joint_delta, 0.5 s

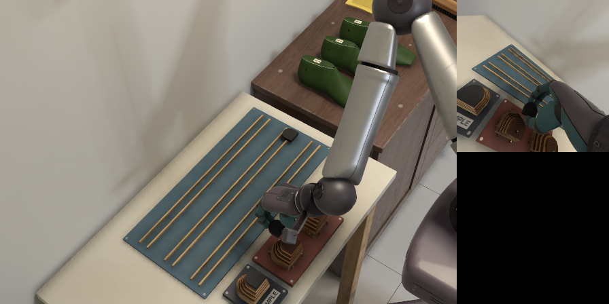R joints 22 61 57 132 50 -63 -54, 419 154 92, 2 0 -100, 100 0 2, 27, tips 15 26 124, 23 68 125, 6 68 125, -10 42 56, -22 42 51. Torso joints 756. Base. Camera 29 710 1211, 42 -46 -78, -79 -61 -6

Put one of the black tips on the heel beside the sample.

R491499503521500485517485t502514495i499493499m500492497r500499501l500500500
